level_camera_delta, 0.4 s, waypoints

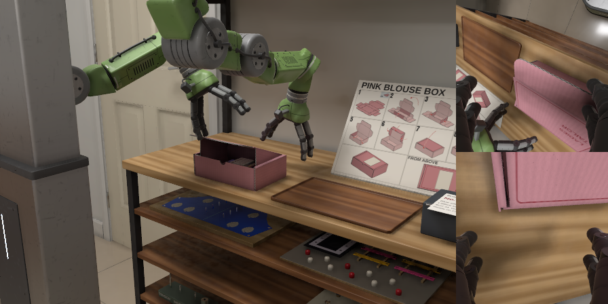R 170 402 1469, -15 96 22, -75 -26 60, 126, tips 18 -74 146, 18 74 147, -18 75 146, -18 -74 147. L -20 299 1337, 50 85 -18, -77 53 35, 126, tips 19 74 147, 18 -74 146, -18 -74 146, -18 74 146. Base. Camera 1266, 0 28 96, 100 1 0

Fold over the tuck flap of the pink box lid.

R448538538500500503500i500500499m500500500r500500499 L488553487500500500500i500500500m500500500r500501499 B500500500
